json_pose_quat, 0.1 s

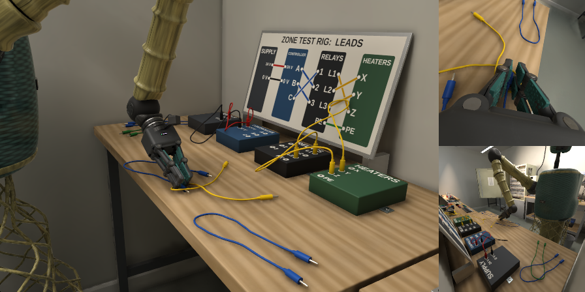R 484 -333 880, 16 -78 -61, -98 -20 0, 11. Base. Camera 195 -1133 1230, 42 86 -30, 90 -44 0
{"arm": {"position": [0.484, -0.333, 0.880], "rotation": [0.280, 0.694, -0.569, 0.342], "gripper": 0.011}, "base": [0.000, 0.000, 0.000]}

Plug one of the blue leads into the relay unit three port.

{"arm": {"position": [0.483, -0.313, 0.890], "rotation": [0.276, 0.694, -0.571, 0.341], "gripper": 0.005}}
